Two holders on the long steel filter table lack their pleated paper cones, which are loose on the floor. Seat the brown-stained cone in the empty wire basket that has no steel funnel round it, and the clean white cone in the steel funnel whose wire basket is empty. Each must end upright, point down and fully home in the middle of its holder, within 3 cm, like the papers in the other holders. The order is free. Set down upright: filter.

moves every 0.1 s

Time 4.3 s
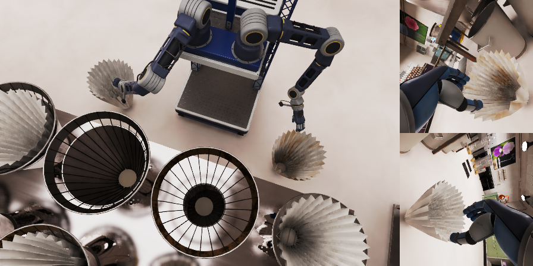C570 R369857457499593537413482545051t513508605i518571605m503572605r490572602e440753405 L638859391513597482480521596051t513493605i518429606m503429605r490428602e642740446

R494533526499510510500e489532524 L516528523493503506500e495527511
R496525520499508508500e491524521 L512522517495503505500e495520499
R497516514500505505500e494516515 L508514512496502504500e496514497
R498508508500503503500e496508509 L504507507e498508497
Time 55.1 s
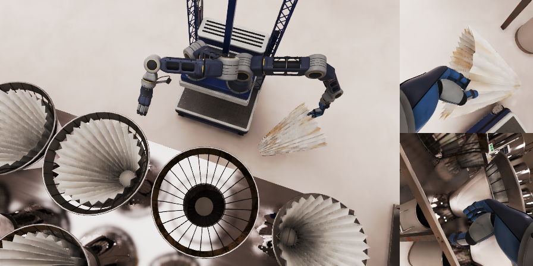C570 R431771379470594487488483402053t512506604i518572605m504572605r490572602e525743414 L672883418422560484438427530006t516472604i518453606m505454605r490455601e640777438

R500479501e500480500 L500479501e500480500
R500480501e500480500 L500479501e500481500
R500480501e500480500 L500480501e500481500
R499480501e500480499 L500480500e500481500
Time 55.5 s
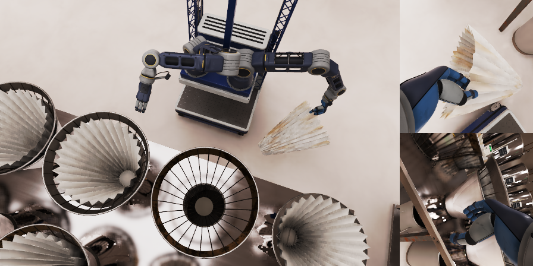C570 R431762379470594487488483402053t512506604i518572605m504572605r490572602e525734414 L672874418422560484438427530006t516472604i518453606m505454605r490455601e640768438

R499478501e499479500 L500478500t499461477m499511494e500479500
R500478501e500479500 L500478501e500479500
R500478501e500479500 L499478501e500479500
R500479501e500479500 L499479501e500480501
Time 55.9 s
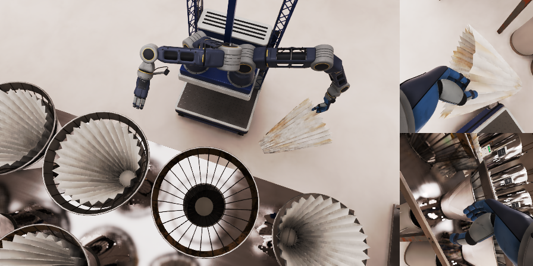C570 R431753379470594487488483402053t512506604i518572605m504572605r490572602e525725414 L672865418422560484438427530006t514472604i518453606m502454605r490455601e640759438

R500478501e500479500 L500478500e500479501
R500478501e500479500 L500478501e500479500
R499478501e500479500 L500477501e500479500
R499478501e499479500 L500478501e500479500
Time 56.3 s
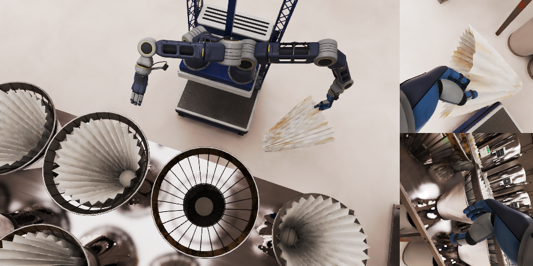C570 R431745379470594487488483402053t512506604i518572605m504572605r490572602e525716414 L672857418422560484438427530006t514472604i518453606m502454605r490455601e640749438

R500479502e500479500 L500479500e500480500
R500478502e500479500 L500478500t499462477e500479500
R500479501e500480500 L500479501e500480500
R499480501e500480500 L500479501e500480500
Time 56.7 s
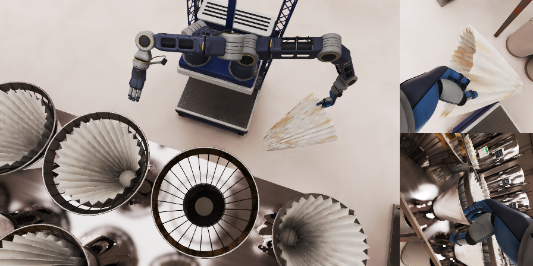C570 R431735379470594487488483402053t512506604i518572605m504572605r490572602e525706414 L672847418422560484438427530006t514472604i518453606m502454605r490454601e640740438

R500480501e500480500 L500480501e500480500
R500478501e500479500 L500478500e500479500
R500478501e500479500 L499478501e500479500
R499479501e500479500 L499478501e500479500
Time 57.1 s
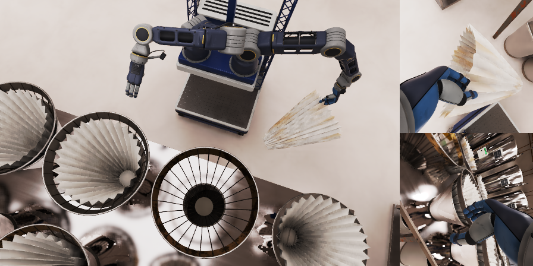C570 R431727379470594487488483402053t512506604i518572605m504572605r490572602e525697414 L672839418422560484438427530006t514472604i518453606m502454605r490454601e640731438

R499481502e500480499 L500480501e501481500
R500483502e500481498 L500483500e501484501
R500487501e501484499 L500487501e501487501
R500491501e500489500 L500490501t499462478e501491500
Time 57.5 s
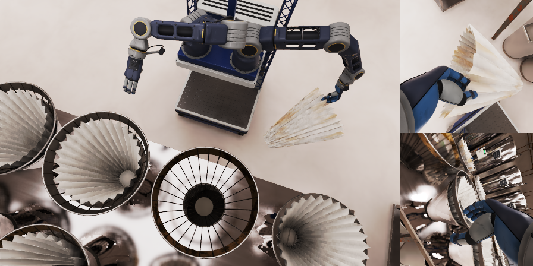C570 R431720379470594487488483402053t512506604i518572605m504572605r490572602e525689413 L672831418422560484438427530006t514472604i518453606m502454605r490454601e640724438

R500494501 L500494501
hold
hold
hold
hold
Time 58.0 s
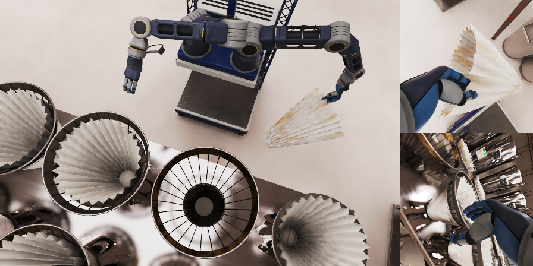C570 R431719379470594487488483402053t512506604i518572605m504572605r490572602e525688413 L672830418422560484438427530006t513472604i518453606m502454605r490454601e640723438

L498492498499501499500
L497484495499502499500
L495475491500504498500
L492466488500505497500
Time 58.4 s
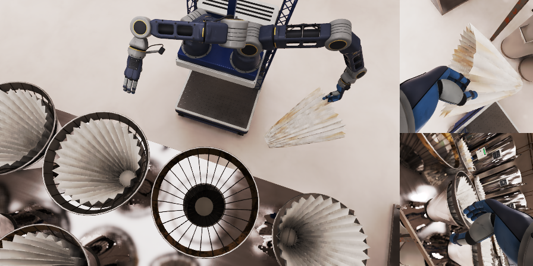C570 R431719379470594487488483402053t512506604i518572605m504572605r490572602e525688413 L671825416422561486438429532006t513472604i518453605m502454605r490454601e638717436

L490457484500506495500t498462478
L489451482500507495500
L487449481499508495500
L486449481499508495500
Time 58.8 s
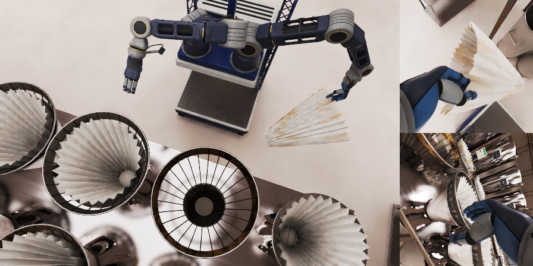C570 R431719379470594487488483402053t512506604i518572605m504572605r490572602e525688413 L666805408426567494436434539007t512473604i518453605m502453605r490453602e629699432

L484449481499507494500
L484449482499507494500
L483450482498508494500m503512493
L482450482498508495500
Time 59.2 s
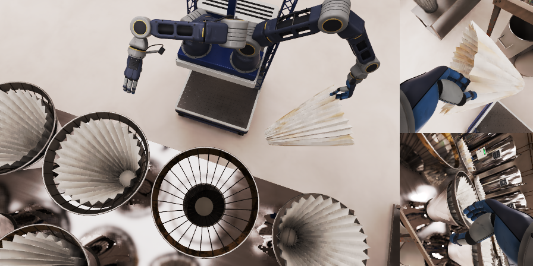C570 R431719379470594487488483402053t512506604i518572605m504572605r490572602e525688413 L660783400433574501435441547007t512473604i518454605m503453605r490453602e615682430

L482450483498507494500
L482450484498507494500m497509496r501507497
L480450484497507494500t502460477i498522487
L479450485497507494500
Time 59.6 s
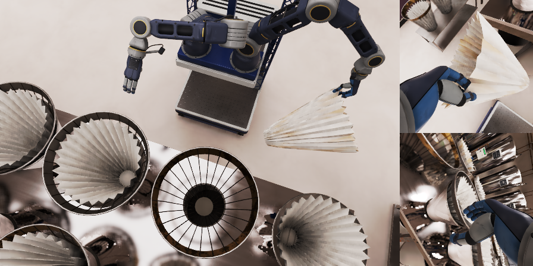C570 R431719379470594487488483402053t512506604i518572605m504572605r490572602e525688413 L651762392441580505435448556007t509473604i518455605m505453605r490451602e599669431

L479450485497507493500t504460478m499511495
L478451485497507493500
L477451486497507494500
L477451487497507494500
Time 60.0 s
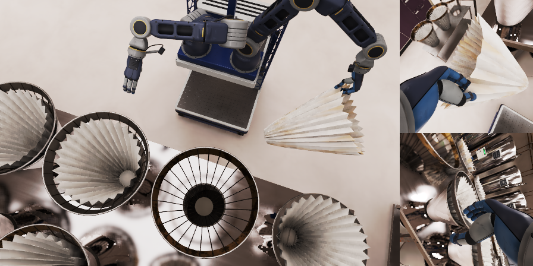C570 R431719379470594487488483402053t512506604i518572605m504572605r490572602e525688413 L642741385450586508436458565007t509473604i517455605m505453605r490451602e584661435

L477451488496508493500
L476451487496508493500t505460477m499511494
L475451488496507493500
L474452489495507493500
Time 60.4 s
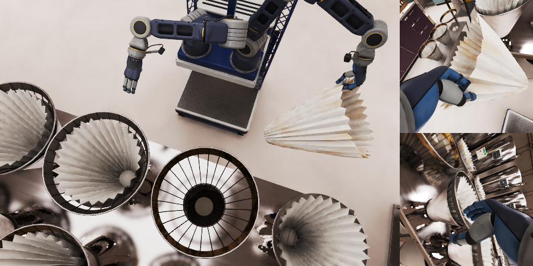C570 R431719379470594487488483402053t512506604i518572605m504572605r490572602e525688413 L632720379461592508440468574007t509474604i517455605m503453605r490452602e570656441

L474452489495508493500t506460477
L474452490495508494500
L473453490495507494500
L472453491495508493500
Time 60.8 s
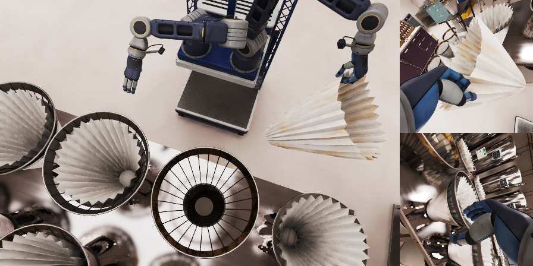C570 R431719379470594487488483402053t512506604i518572605m504572605r490572602e525688413 L621700374472596505447480582007t510474604i517455605m503453605r490452602e560654447

L472453491495508493500
L471454491494508493500t507460477
L471454492494508493500
L470454492494508493500
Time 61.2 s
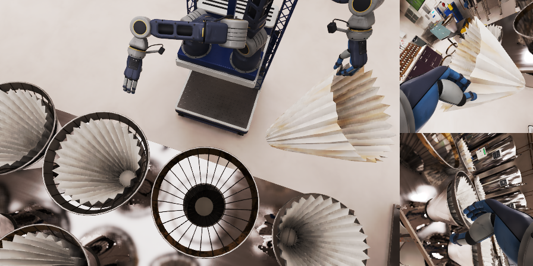C570 R431719379470594487488483402053t512506604i518572605m504572605r490572602e525688413 L608680369483599500456492589007t511474605i517455605m503454605r490453602e554654451

L469455492494509493500
L469455492493509493500
L468456492493509493500
L467457492493509493500
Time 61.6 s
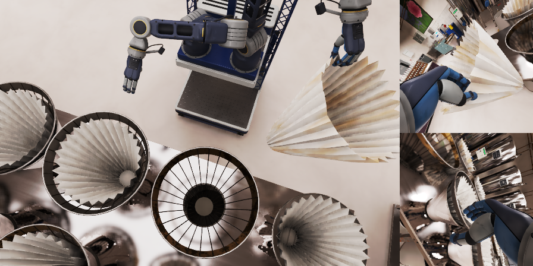C570 R431719379470594487488483402053t512506604i518572605m504572605r490572602e525688413 L595660365494599492468505595007t512473605i517454605m503454605r490453602e552654453

L466458492492510493500
L465459491492511493500
L464461489492512492500
L463464487491512492500
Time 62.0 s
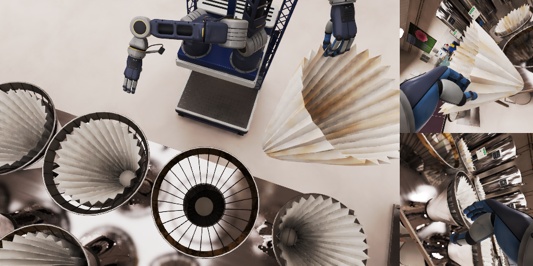C570 R431719379470594487488483402053t512506604i518572605m504572605r490572602e525688413 L580643360503598481485519597007t512473605i517454605m503454605r490453602e552654451

L461468486491513493500
L459472483492514493500
L458479479492514493500
L458487476492515494500
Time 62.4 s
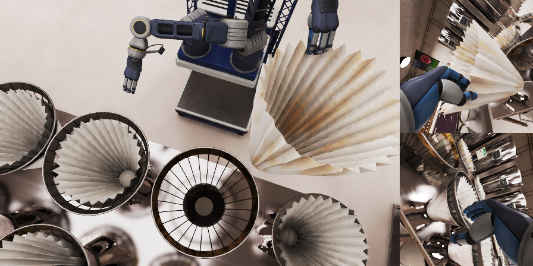C570 R431719379470594487488483402053t512506604i518572605m504572605r490572602e525688413 L562631351509594468507531595007t512473604i517454605m503454605r490453602e554654444

L458496474494515494500
L459504472495514494500
L461513470497514495500
L464520470498513495500
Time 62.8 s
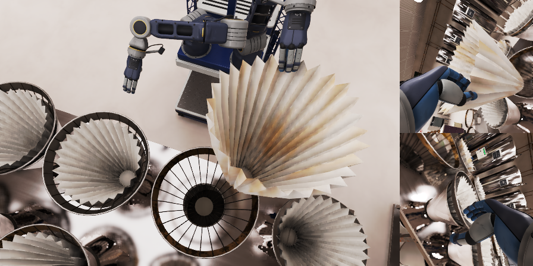C570 R431719379470594487488483402053t512506604i518572605m504572605r490572602e525688413 L544633338509591460531535588007t512473604i517454605m503454605r490453602e555655436

L468527470499512495500
L471531472499511496500e503501489
L474536474500509496500
L478539476500508496500
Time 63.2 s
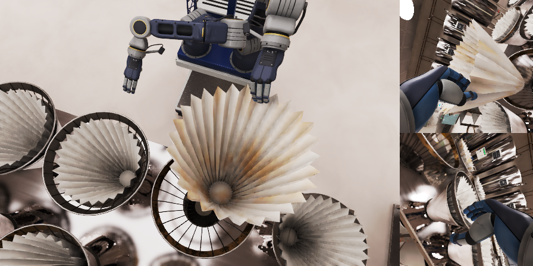C570 R431719379470594487488483402053t512506604i518572605m504572605r490572602e525688413 L532646325510590458547533582007t512473604i517454605m503454605r490453602e556656431

L479543477501508497500t506460477m501510495r500506497
L483545479501506498500
L486547482501506498500
L488548484501505498500
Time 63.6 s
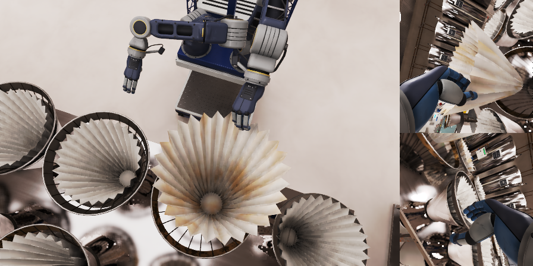C570 R431719379470594487488483402053t512506604i518572605m504572605r490572602e525688413 L524667315509591459557529577007t512473605i517454605m503454605r489454601e556657427

L490549486501504498500
L492549487501504498500
L494544489500504498500
L495538492500503499500
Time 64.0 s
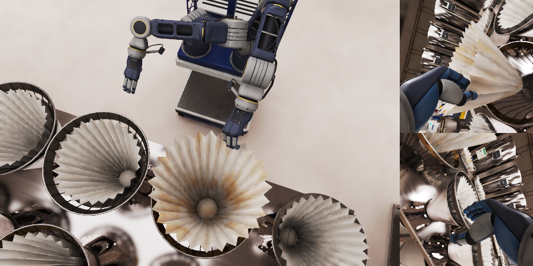C570 R431719379470594487488483402053t512506604i518572605m504572605r490572602e525688413 L520688309510591460562526574007t512473605i517454605m503454605r489454601e557659422

L496527495500502499500
L498517497
L499507499500501500500
hold
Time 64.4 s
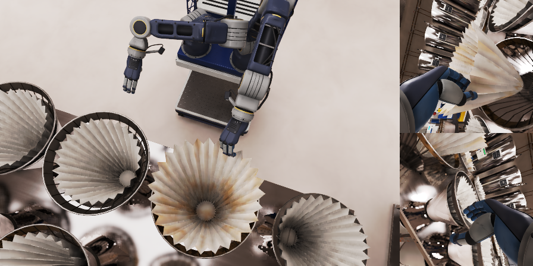C570 R431719379470594487488483402053t512506604i518572605m504572605r490572602e525688413 L519697307510591460564525573007t512473605i517454605m503454605r489454601e558660420

hold
hold
L500499501
L500502501
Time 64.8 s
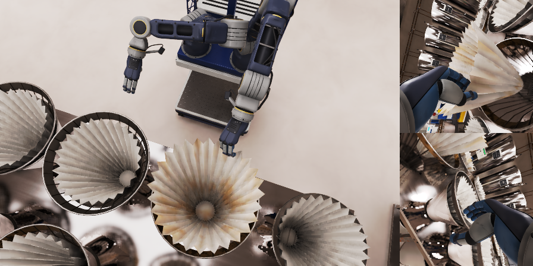C570 R431719379470594487488483402053t512506604i518572605m504572605r490572602e525688413 L519697307509591460564525573007t512473605i517454605m503454605r489454601e558660420

L500508501501500500500
L500517500502500501500
L499527499503500501500
L499537498503500501500
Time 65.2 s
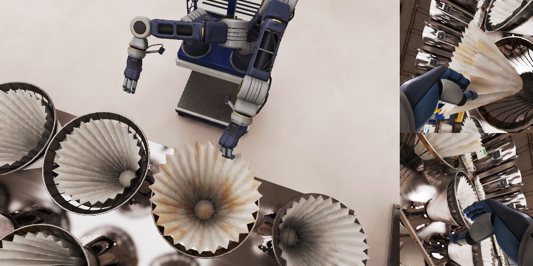C570 R431719379470594487488483402053t512506604i518572605m504572605r490572602e525688413 L518704306509592463564523573007t512473605i517454605m503454605r489454601e559661418

L499544499503500501500
L499547499503500501500
L499547499
L500545500501500500500
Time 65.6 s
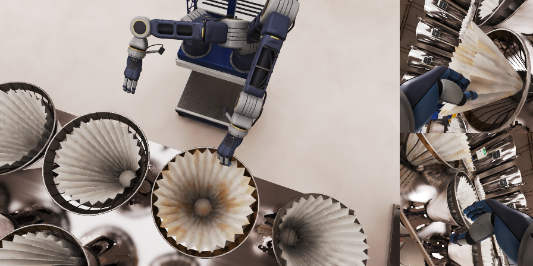C570 R431719379470594487488483402053t512506604i518572605m504572605r490572602e525688413 L518725305507594467564521574007t513473605i517454605m503454605r489454601e560663412

L500542501
L500537502
L500531502
L500524501
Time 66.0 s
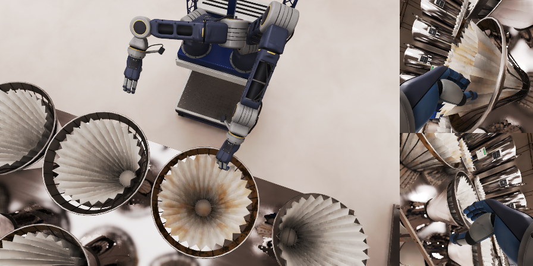C570 R431719379470594487488483402053t512506604i518572605m504572605r490572602e525688413 L518742305508594468564520574007t513473605i517454605m503454605r489454601e560666406

L500516501
L501510501
L500505501
hold
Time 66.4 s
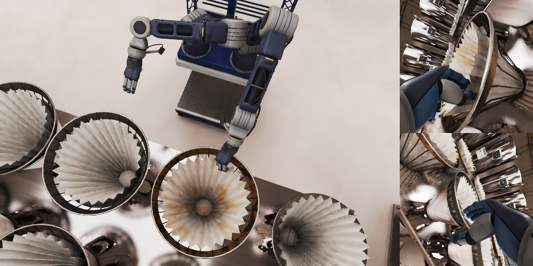C570 R431719379470594487488483402053t512506604i518572605m504572605r490572602e525688413 L518748305508594467564520574007t513473605i517454605m503454605r489454601e559668404

L500500501
hold
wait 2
L500498501t502478492i500513495m501505498r500502499
L500497501t499500500i500501500m500501500r500501500
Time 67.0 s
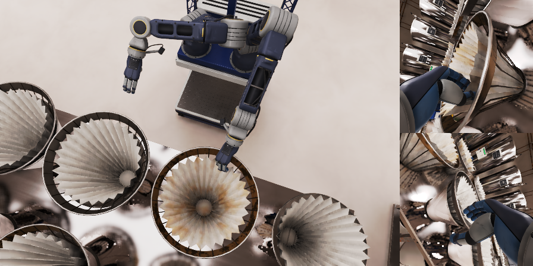C570 R431719379470594487488483402053t512506604i518572605m504572605r490572602e525688413 L518748305508594468564520574007t513473605i518454605m503454605r489454601e559668404

L500496501t500502500i499498500m500498500r500498500
L500495501t499504500i498496500m499496500r500496500
L501490502t500508499i500489499m500490499r499489500
L501484503t500520499i500476499m500480500r500480501
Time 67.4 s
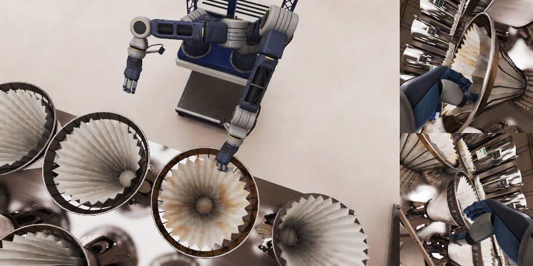C570 R431719379470594487488483402053t512506604i518572605m504572605r490572602e525688413 L518746305508594467564520574016t513478605i517449605m503450605r489450601e560667405

L502478505t500518499
L503475508t500511500i500485500m500484500r501487501
L506473515t500506500m500492500r501491500
L508472523t500502500
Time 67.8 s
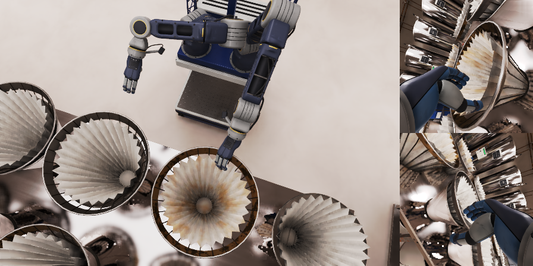C570 R431719379470594487488483402053t512506604i518572605m504572605r490572602e525688413 L519735309508594467564521574052t513494604i517428605m503430605r489431603e561664412

L511473532t500499500
L513475538t500499500
L512479537
L510482533
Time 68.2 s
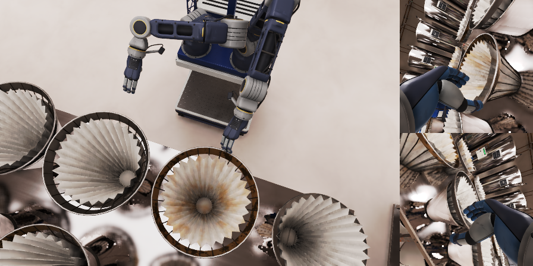C570 R431719379470594487488483402053t512506604i518572605m504572605r490572602e525688413 L524725323508594467564521574053t513494604i517428605m503428605r490427602e564657429

L508487525
L506491517
L504495510
hold
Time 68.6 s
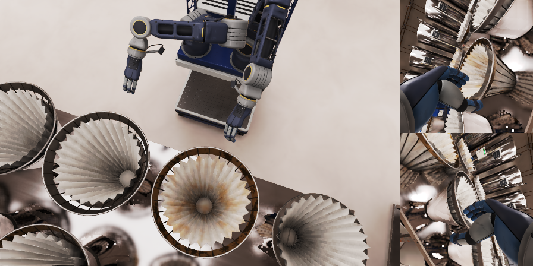C570 R431719379470594487488483402053t512506604i518572605m504572605r490572602e525688413 L527721331508594467564521574053t513494604i517428605m503428605r490427602e562655438

hold
hold
L500498501
hold
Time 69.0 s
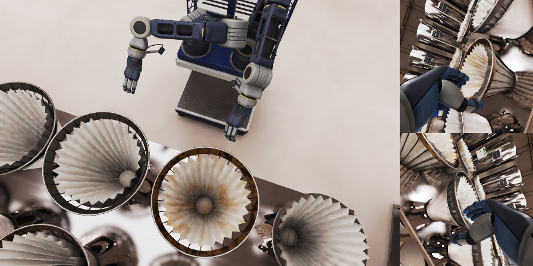C570 R431719379470594487488483402053t512506604i518572605m504572605r490572602e525688413 L527721331508594467564521574053t513494604i517428605m503428605r490427602e562655438

hold
hold
hold
hold
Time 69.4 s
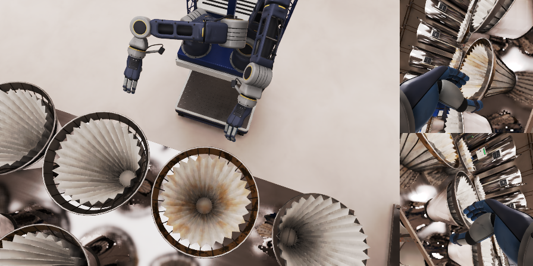C570 R431719379470594487488483402053t512506604i518572605m504572605r490572602e525688413 L527721331508594467564521574053t513494604i517428605m503428605r490427602e562655438

hold
hold
hold
hold
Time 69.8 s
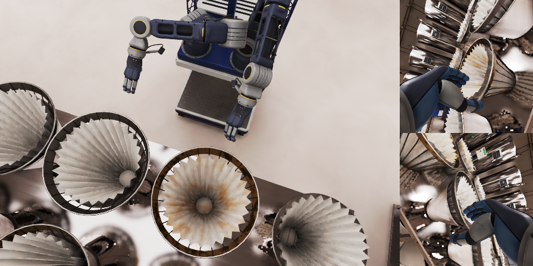C570 R431719379470594487488483402053t512506604i518572605m504572605r490572602e525688413 L527721331508594467564521574053t513494604i517428605m503428605r490427602e562655438

done
